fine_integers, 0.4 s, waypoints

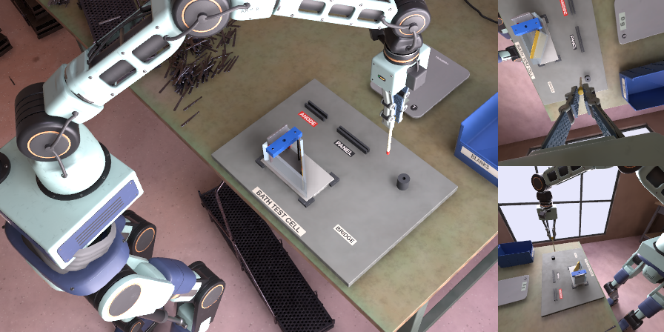R 532 -410 263, 0 -1 -100, 99 -16 1, 11. Camera -216 -786 1290, 38 43 -82, 64 -76 -9
53205,-40997,26267,23872,20308,-8,1137

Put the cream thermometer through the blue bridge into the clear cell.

46761,-26288,27283,23921,20325,-62,0
